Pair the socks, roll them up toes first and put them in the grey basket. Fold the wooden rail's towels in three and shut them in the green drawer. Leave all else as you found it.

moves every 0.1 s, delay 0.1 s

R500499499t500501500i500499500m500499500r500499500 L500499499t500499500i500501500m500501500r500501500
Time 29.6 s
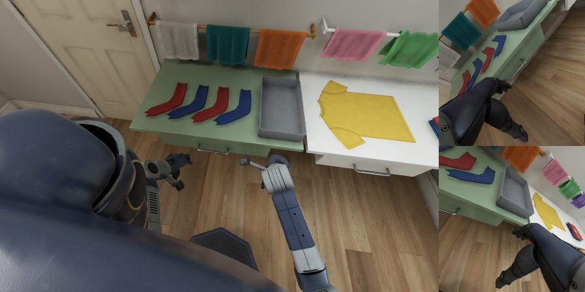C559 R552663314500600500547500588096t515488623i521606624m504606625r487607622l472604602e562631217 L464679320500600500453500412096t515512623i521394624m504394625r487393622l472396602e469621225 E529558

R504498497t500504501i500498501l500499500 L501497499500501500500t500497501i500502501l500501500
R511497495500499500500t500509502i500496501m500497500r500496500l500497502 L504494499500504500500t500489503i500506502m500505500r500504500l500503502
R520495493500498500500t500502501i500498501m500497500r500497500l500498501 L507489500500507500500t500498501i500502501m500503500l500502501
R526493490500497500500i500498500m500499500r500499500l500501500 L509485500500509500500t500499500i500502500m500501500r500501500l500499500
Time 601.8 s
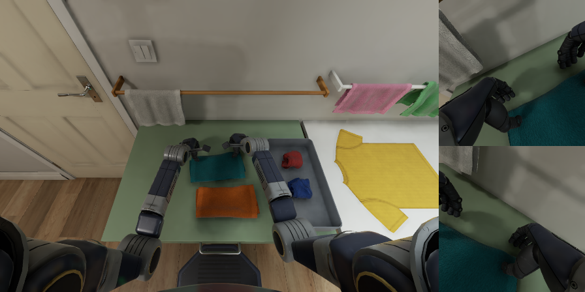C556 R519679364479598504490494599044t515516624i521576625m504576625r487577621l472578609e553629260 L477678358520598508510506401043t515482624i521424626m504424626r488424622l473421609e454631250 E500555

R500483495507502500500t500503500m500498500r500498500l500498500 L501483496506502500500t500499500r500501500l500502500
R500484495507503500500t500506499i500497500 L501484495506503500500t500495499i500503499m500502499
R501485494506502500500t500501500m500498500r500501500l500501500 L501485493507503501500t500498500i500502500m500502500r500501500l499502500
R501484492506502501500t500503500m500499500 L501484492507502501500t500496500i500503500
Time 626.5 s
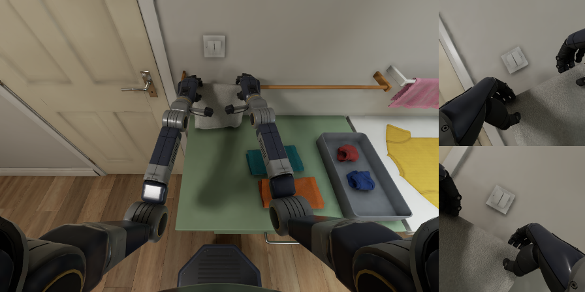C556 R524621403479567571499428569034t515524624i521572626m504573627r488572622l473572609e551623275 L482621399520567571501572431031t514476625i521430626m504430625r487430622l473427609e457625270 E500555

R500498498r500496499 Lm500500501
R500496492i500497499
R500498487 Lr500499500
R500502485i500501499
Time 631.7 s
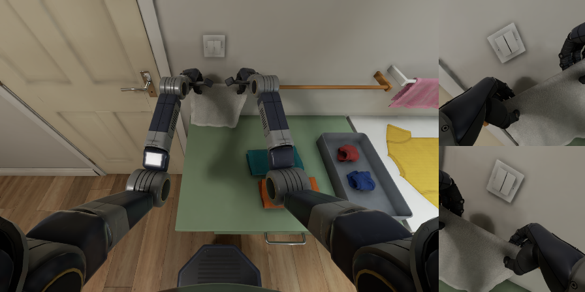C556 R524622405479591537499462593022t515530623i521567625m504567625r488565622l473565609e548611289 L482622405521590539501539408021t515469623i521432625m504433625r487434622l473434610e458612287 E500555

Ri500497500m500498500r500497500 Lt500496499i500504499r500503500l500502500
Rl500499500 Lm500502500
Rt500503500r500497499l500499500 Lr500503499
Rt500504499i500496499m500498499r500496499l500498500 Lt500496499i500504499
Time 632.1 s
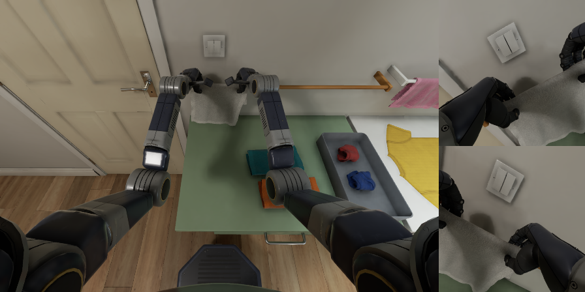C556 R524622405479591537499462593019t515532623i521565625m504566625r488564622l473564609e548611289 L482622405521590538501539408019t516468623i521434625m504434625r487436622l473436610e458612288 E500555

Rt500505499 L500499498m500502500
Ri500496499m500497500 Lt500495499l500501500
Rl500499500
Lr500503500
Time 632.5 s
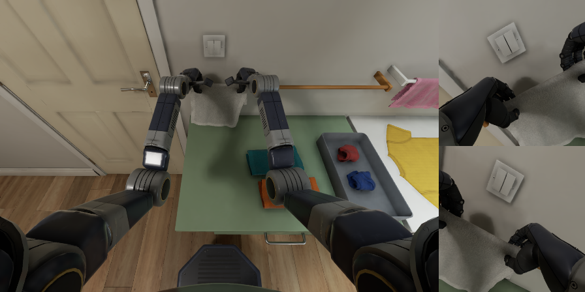C556 R524622405479591537499462593018t515532623i521565625m504565625r487564622l473563609e548611289 L482622405521590538501539408018t515468623i521434625m504435625r487437622l473436610e458612288 E500555

Ri500496499r500496499 Li500504500l500501500
Rt500506499l500499500
Ri500495499 Li500505499m500502499l500502500
Rm500497499 Lt500494499r501503499
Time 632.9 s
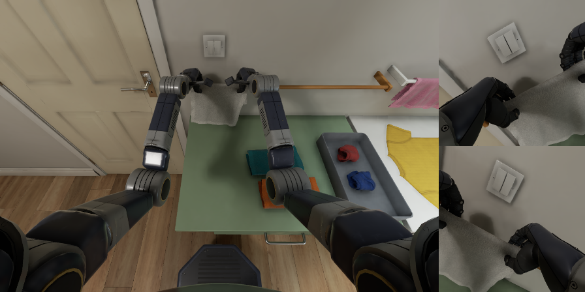C556 R524622405479591537499462593018t515532623i521565625m504565626r487563622l473562609e548611289 L482622405521590539501539408018t515468624i521434625m504436625r487437623l472437610e458612288 E500555

R500498497t501507498r501496499l500499500 Lt500493498
R500497497i499494499m500497499 L500498497i499505499l500502499
Rt501508498 L500497497m501502500r500503499
R500496496r500495499 L500496497t501493498
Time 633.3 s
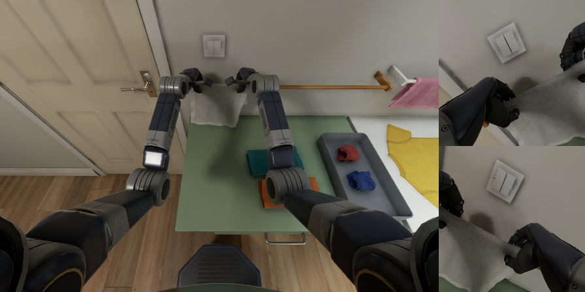C556 R524622405479591537499462593017t515532624i521564625m504564625r487563622l473562609e548611289 L482622405521590538501539408017t515468624i521435625m504436625r488438622l472437610e458612287 E500555

R500495496m500497499l500499500 L500495496l500501500
R500495496m500496499r500496499 Lt501492498i500505499m500502499
R500494495 L500494496i500506499
R500493495t501509498l500498499 L500493496
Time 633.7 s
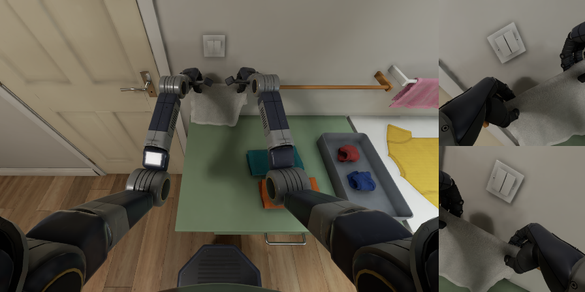C556 R524622405479591537499462593017t515532624i521564626m504564626r487563623l472561610e548611288 L482622404521590538501539408017t515468624i521435625m504436625r487438622l472437609e458612287 E500555

R500493495i500493498r501496498 L500493495m500503499r500504499
R500492495 L500492495
Rm500495498l500499500 L500492495t501491498
R500491494t501510497 L500491495
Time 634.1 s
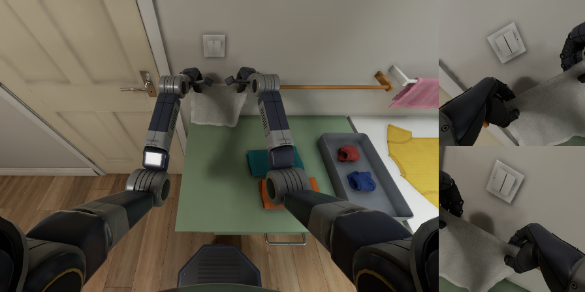C556 R524622404479591536499463593017t515532624i521564626m504564626r487563623l472561609e548611287 L482622404521590538501538408017t515468624i521435626m504436625r487438623l472437609e458612286 E500555

R500490494r500497499 L500491495
R500490494 L500490494i500507498m500504499r501505499
R500489494 L500490494t501490497
R500489494 L500490494r501505498
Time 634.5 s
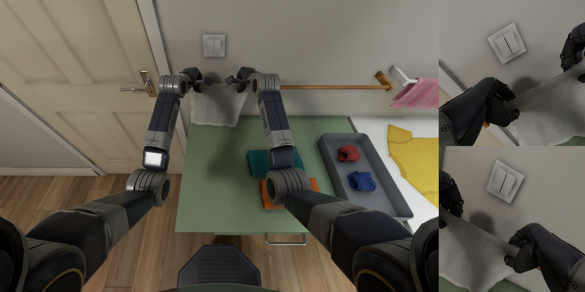C556 R524621403479591536499463593017t515532624i521564626m503564626r487563623l472561609e548611287 L482621403521590538501538408017t515468624i521435626m504436626r487437623l472437609e458612286 E500555

R500488493 L500489494
L500489494
R500490494 L500488494
R500492494
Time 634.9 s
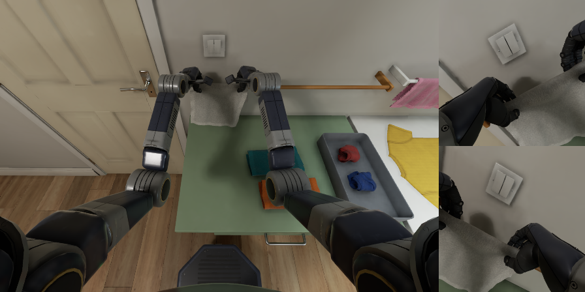C556 R524619403479591537499462593019t515530624i521564626m503565626r487564623l472560609e548611287 L482621403521590538501538408018t515469624i521435626m504435626r487436623l472438609e458612286 E500555

R500494495 L500491495r501506498l500501500
L500496497
R500501500t500503499 L500501499
R500500500 L500501500r500503499l500501500
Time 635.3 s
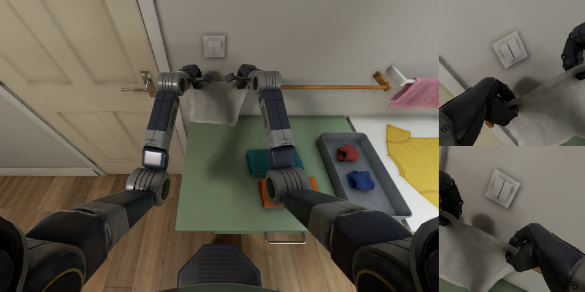C556 R524617404479590538499462592007t516538622i521559624m504562625r487562622l472560609e548611290 L482617404521590539501540408007t516461622i521440624m504438625r488438622l472439609e458612289 E500555

L500500499
R500499498
R500498498 L500499498l500501500
R500498498 L500498498
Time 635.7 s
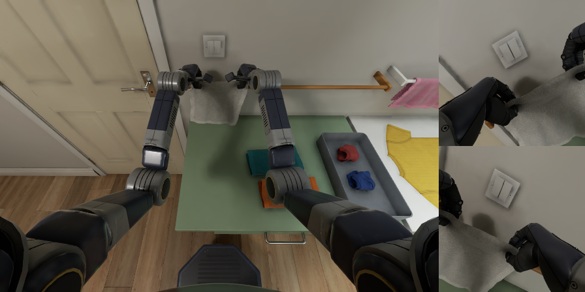C556 R524617404479591537499462592006t516539622i521559624m504561625r487561622l472560609e548611290 L482617404521590539501539408007t516461622i521440624m504439625r488439622l472440609e458612288 E500555

R500497498r500498499 L500498498
R500497498 L500498498l500501500
R500497498 L500497498
R500497498 L500497498
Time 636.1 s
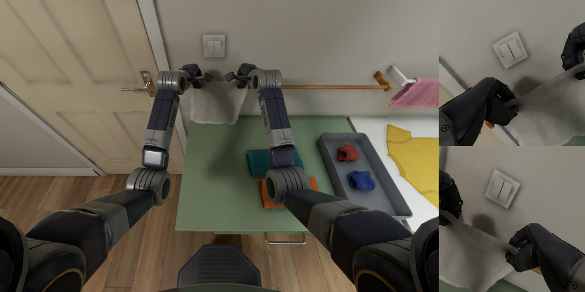C556 R524616404479591537499462593006t516539622i521559624m504561625r487560621l472560609e548611289 L482617403521590539501539408006t516461622i521440624m504440625r488440622l472441609e458612288 E500555

R500497498 L500497498i500502500m500501500
R500497498 L500497498
R500497498 L500497498
R500497498 L500497498t500497499i500503499r500501500l500501500
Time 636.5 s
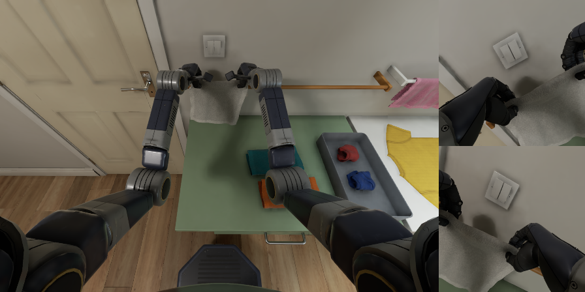C556 R524616403479591537499462593006t516539622i521559624m504560624r487559621l472560609e548611290 L482616403521590539501539408005t516461622i521441625m504440625r488441621l472441609e458612288 E500555

R500497498 L500497499t500496499m500502499
R500497498 L500497499
R500497498 L500497498r500501500
R500497498 L500497498m500501500
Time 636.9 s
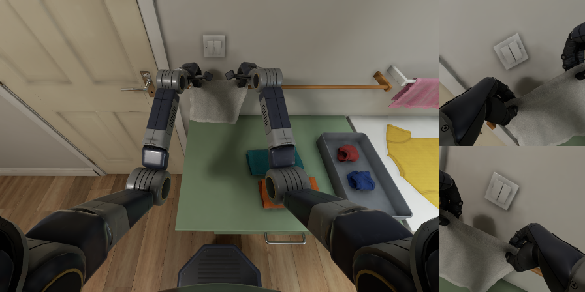C556 R524615403479591537499462593006t516539622i521559624m504560624r487559621l472560609e548611290 L482615403521590539501539408004t516460622i521441624m504441624r488442621l473442609e458611288 E500555

R500497498 L500497498
Lr500501500
Ll500501500
hold
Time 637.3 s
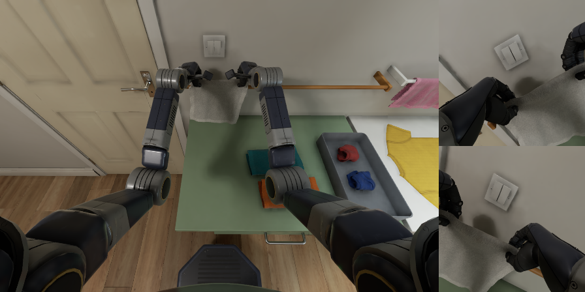C556 R524614403479591537499462592005t516539622i521559624m504560624r487559621l472560609e548611290 L482615403521590539501539408004t516460622i521441624m504440625r488442622l473442609e459611289 E500555

Lr500501500
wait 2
Lr500501500
R501495498t501509497i500494498m500497499l500499500 L500495497t501490497i499506498m500503499r500502499
R501491497t502516494i500491497m501495498r501499500 L499491496499500500500t502483494i499510497m500505498r500503499
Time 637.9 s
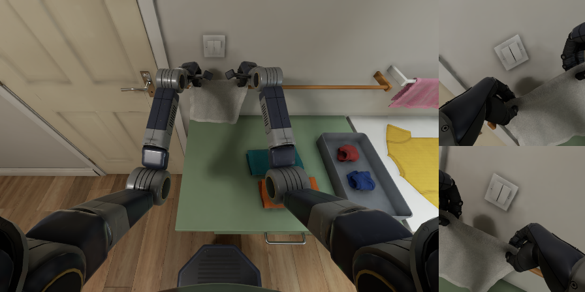C556 R524614403479591537499462593005t516539622i521559624m504560624r487559621l472560609e548611290 L482614403521590538501539408004t516460622i521441624m504440625r488444622l473443609e459611289 E500555

R500487495499499500500i500491497 L499487495t502483493m500505498
R500485494t502516494i500490497l500499500 L499484494498500500500t502483493i500511496m500506498l500501500
R500483493499500501500m500495499r500499500 L500482493i500512496
R500482492498500501500t501516493 L500481491498501501500r500502499
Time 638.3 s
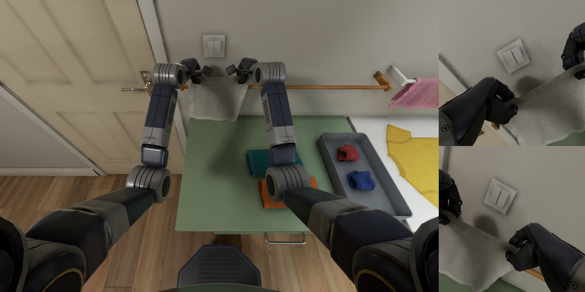C556 R524609401479591536499463593003t516541622i521559624m505559624r488558621l472559609e548609291 L482609401521591537501537407002t515459622i521441625m504442625r488445621l473443609e459610290 E500555

R500480491498500500500i499489496m500494498l500499500 L500480490497501501500t502482492m501506498l500501500
R500479490497500500500t501517493m500494498r500499500 L500479490497500500500i499512496
R500479488496500500500 L500479489497500500500l500501500
R500479487496500500500i499488496l500499500 L500479488496500500500t502481492l500501500
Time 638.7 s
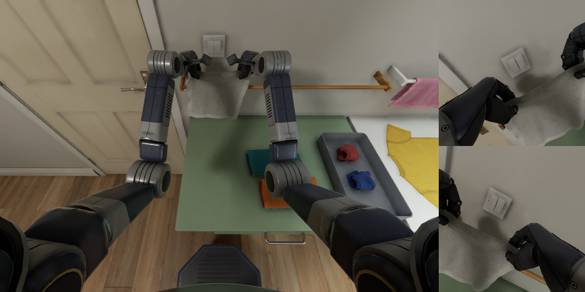C556 R524600397478592532499467594003t516540622i521558625m504558625r488557621l472558609e547606294 L482600397520592533501533406002t516459623i521442625m504442625r487446620l473445609e459607293 E500555

R500482487497500500500m500494498r500499500 L500482486496500500500m500506498
R500486486497500500500 L500486486497500500500i499512496l500501500
R500492484496499500500t502518492l500499500 L500492485496500500500i499513495m500507497
R500496483496499500500t502519492i499488496r500499500 L500497483495500500500l500501500
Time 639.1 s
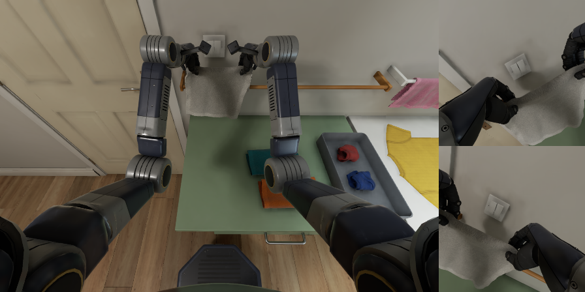C556 R524593392478594527499472596003t516540623i521558625m504558625r488556621l473557609e547605295 L482593391520594528501528404002t516459623i521442625m504443625r487446620l473446609e460605295 E500555

R501499481495500500500m501494498 L500499481495500500500t502480491
R501500479495500499500l500499500 L500500479496500500500
R500500478495500499500r500499500 L500500478496500500500
R500500478495500500500i499488495m500493497 L500500478495500500500
